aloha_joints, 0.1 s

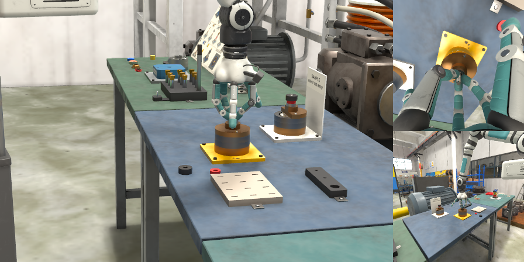R joints 4 55 108 0 17 -138, 530 -30 104, 1 0 -100, -69 72 0, 6, tips 0 -10 143, 107 -35 135, 7 9 144, -7 9 144, -105 -34 136. Torso joints 914. Base. Camera -222 -1446 542, 40 87 -29, 91 -41 2
[0.066, 0.964, 1.877, 0.006, 0.296, -2.406, 0.04, 0.000, -0.010, 0.143, 0.107, -0.035, 0.135, 0.007, 0.009, 0.144, -0.007, 0.009, 0.144, -0.105, -0.034, 0.136, 0.914, 0.000, 0.000, 0.000]

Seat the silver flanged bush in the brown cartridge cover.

[0.064, 0.993, 1.862, 0.004, 0.284, -2.402, 0.00, 0.000, -0.006, 0.142, 0.101, -0.033, 0.140, 0.004, 0.006, 0.143, -0.005, 0.006, 0.142, -0.099, -0.032, 0.140, 0.913, 0.000, 0.000, 0.000]
